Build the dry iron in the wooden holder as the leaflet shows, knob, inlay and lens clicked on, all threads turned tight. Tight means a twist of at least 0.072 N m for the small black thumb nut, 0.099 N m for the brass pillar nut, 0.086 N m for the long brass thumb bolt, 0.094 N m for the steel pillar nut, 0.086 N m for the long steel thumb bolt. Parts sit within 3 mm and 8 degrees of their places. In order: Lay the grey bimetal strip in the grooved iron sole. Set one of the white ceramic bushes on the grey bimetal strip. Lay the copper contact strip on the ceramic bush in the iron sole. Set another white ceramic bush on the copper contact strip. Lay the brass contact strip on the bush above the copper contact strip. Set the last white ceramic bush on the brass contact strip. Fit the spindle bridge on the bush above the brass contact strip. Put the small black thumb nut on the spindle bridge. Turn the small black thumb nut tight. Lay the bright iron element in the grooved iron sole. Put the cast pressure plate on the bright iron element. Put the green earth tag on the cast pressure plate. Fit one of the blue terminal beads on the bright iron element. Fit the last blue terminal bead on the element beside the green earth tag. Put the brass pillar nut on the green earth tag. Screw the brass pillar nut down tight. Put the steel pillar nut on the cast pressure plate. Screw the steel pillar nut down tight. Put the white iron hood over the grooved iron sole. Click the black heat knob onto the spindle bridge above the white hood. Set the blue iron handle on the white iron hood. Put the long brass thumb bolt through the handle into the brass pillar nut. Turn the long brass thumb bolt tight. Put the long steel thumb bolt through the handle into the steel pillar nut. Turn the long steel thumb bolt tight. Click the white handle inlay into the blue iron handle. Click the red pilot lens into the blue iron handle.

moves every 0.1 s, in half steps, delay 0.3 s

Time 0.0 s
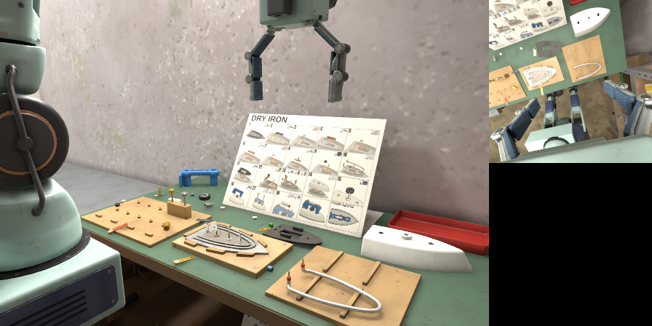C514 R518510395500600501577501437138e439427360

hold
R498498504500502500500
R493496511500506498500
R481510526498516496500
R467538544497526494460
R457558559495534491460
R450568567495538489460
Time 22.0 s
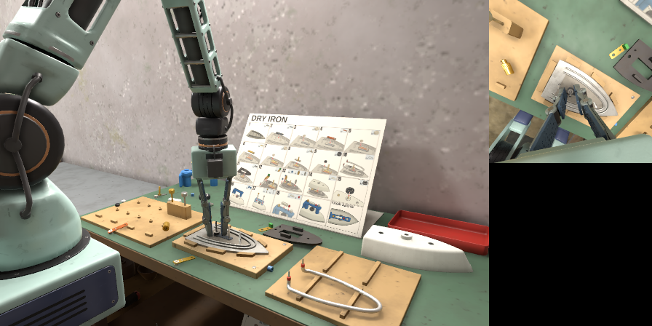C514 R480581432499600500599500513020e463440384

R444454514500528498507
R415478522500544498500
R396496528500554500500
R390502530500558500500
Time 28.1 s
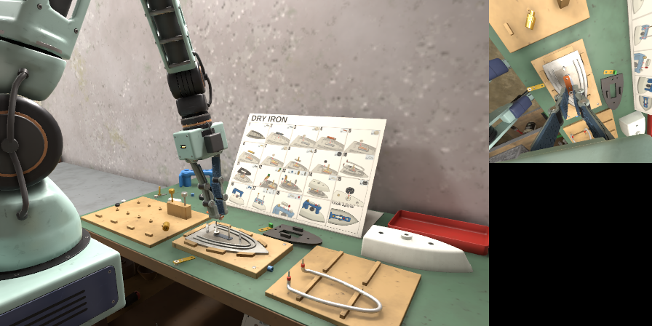C514 R481569428518598497569489571012e454433375

hold
hold
hold
hold
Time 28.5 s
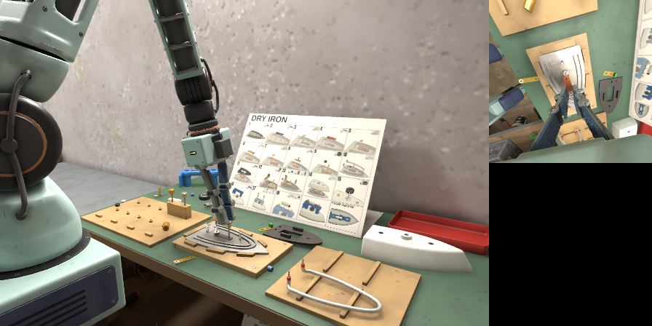C514 R485572427520598496559491580012e456435377

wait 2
R502500502500502504500
R502502502499502506500
R502504502
R500504500
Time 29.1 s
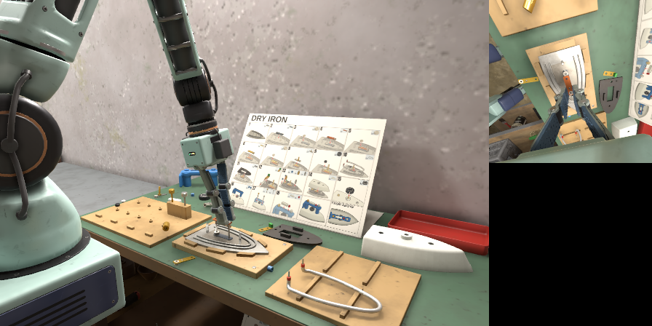C514 R485572427520598496559491580012e456435377

R500506500
R500508500
R500508500
hold
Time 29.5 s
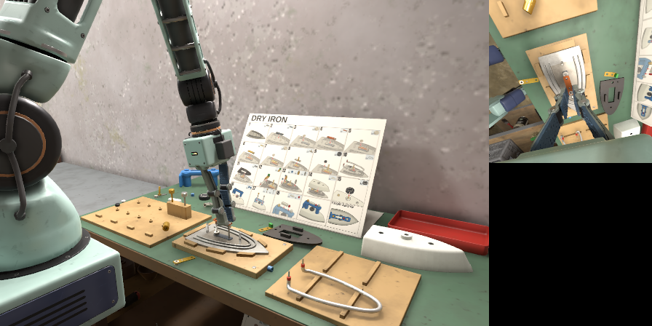C514 R486573427518598496560492579012e458436377

R500502500
hold
hold
R500508500
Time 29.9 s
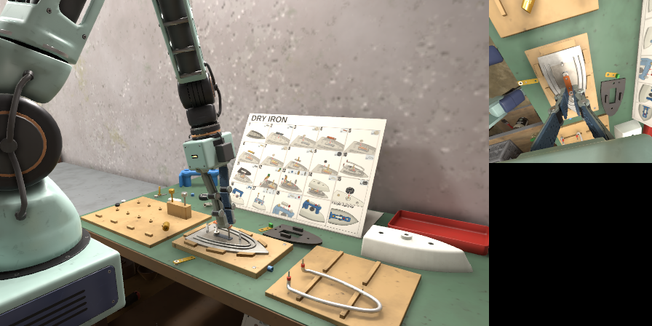C514 R486574427518598496560492579012e458436378

R500516500
R500522500
R500524500
R500518500
R500510500e512506503
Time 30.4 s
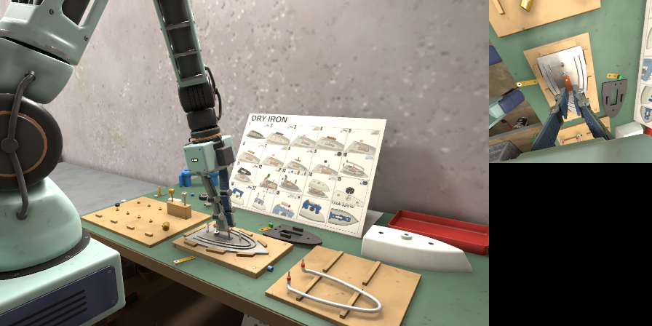C514 R486577427517598496560493579012e459437379

R500504500
hold
hold
R500502500500500502508
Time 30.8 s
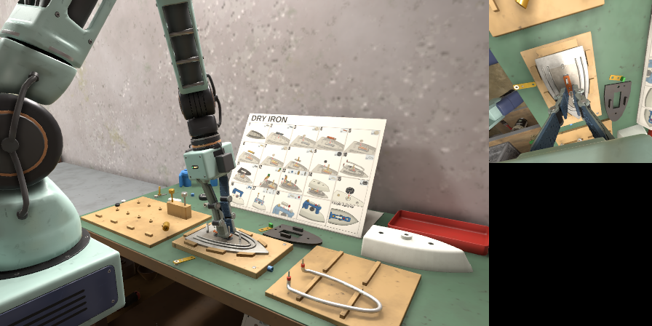C514 R485580427518598496560492579012e462439382

hold
hold
hold
R500488500
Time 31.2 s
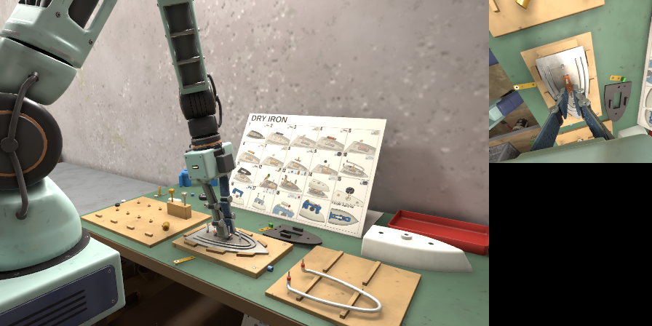C514 R485580427517598496560493579017e462439381

R500466500
R499446508500506500500
R499440524502516500500
R496454550506530503507
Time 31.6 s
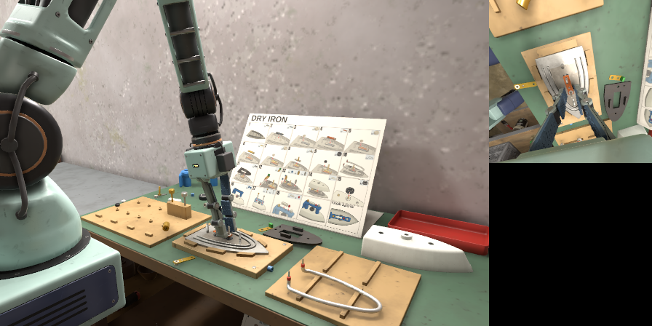C514 R485578427517599496560493579020e462438381

R493478578509548505500
R491496598509562507500
R490502606509568507500
R490502608511570507500
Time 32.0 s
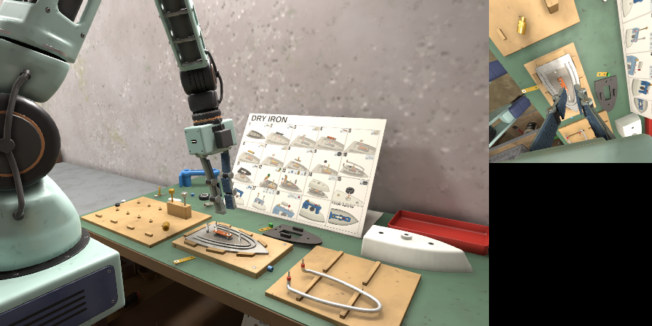C514 R485567435515599496573491567024e458435377

R489500610511570507500
R491502610509570507500
R491506610507570507500
R491520600505562507500
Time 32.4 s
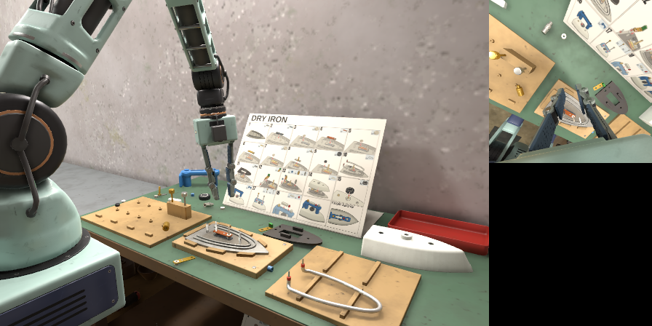C514 R482567459507600497598493521027e462443390

R492544584506554505500
R495558558504538502500
R499558530504520502500
R501542510
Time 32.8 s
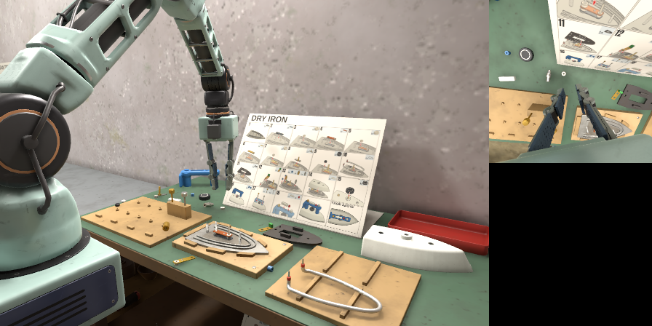C514 R480570481501600498596499472027e463455406

hold
hold
hold
R500500500
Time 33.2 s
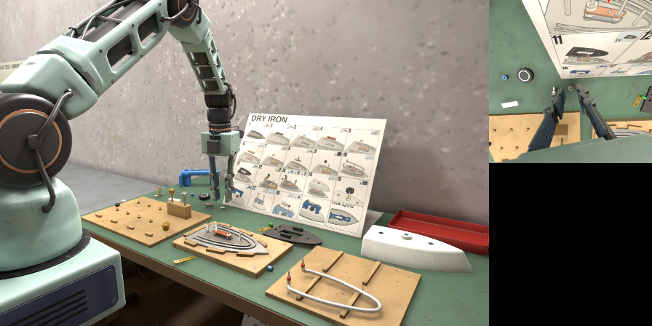C514 R480581488499600500591501458027e464464415

hold
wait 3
R500522500500502500500
R500538498
R500532498
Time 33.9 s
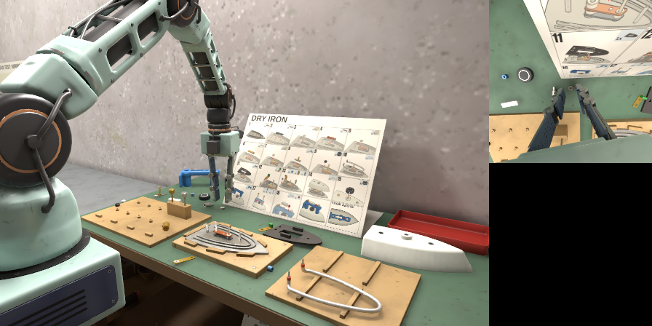C514 R480580487499600500591501459027e464464415

R500514500
hold
hold
R500500500500500500472
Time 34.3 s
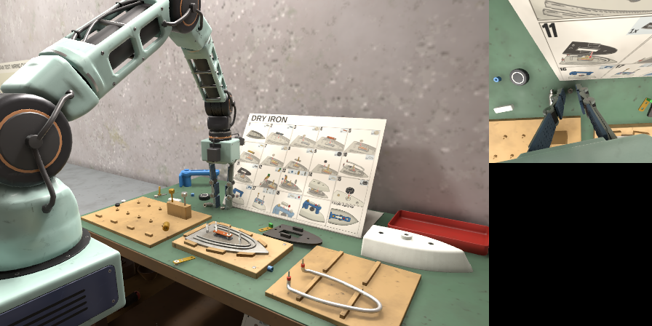C514 R480586487499600500591501458027e465466416

hold
hold
hold
hold
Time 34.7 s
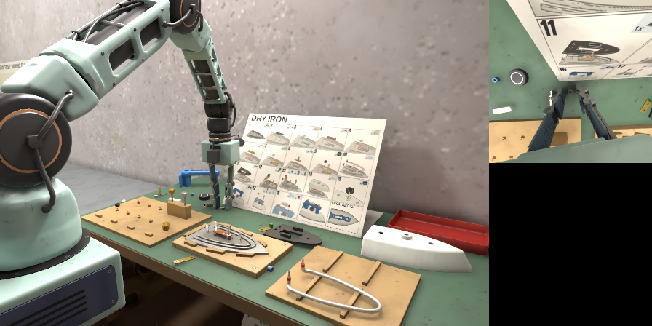C514 R480587487499600500591501458025e465467417

hold
hold
hold
R499476494500498500500
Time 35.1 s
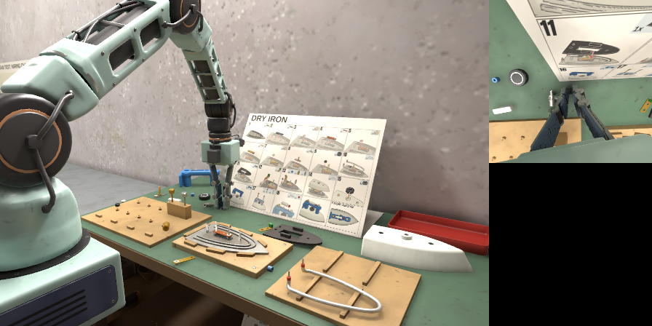C514 R480587487499600500591501458012e465467417

R498456482500494500500
R500458452500486500500
R503472424498478500500
R501474401498470500500
R499472389500466502500e507438418
